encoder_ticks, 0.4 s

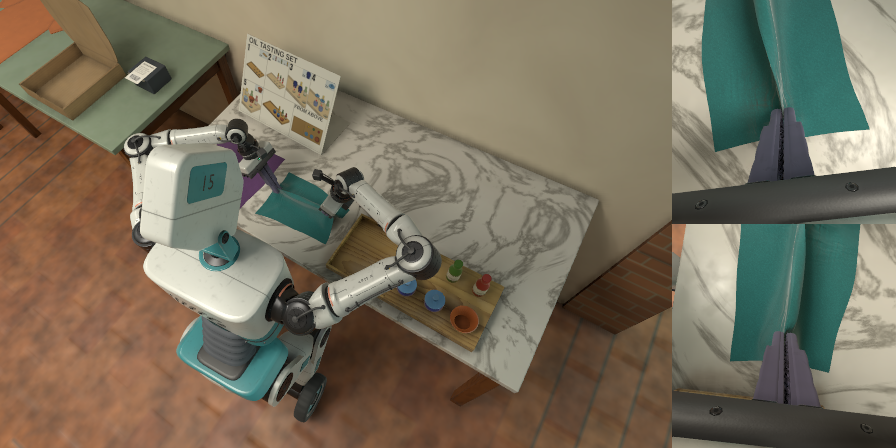R joints 125 44 -118 115 -58 58 -26, 411 -93 84, 4 38 -93, 100 -9 0, 2. L joints 94 49 -89 107 -73 76 -40, 434 125 41, -4 -37 -93, -99 10 0, 2. Torso joints 225. Base. Camera -157 -509 1246, 40 28 -87, 47 -88 -6
3476,2545,701,3353,1384,2704,1752,2,3112,2609,1038,3262,1220,2912,1595,2,225,0,0,2048

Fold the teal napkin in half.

3476,2545,700,3353,1384,2704,1753,5,3149,2619,1069,3247,1261,2969,1588,0,225,0,0,2048
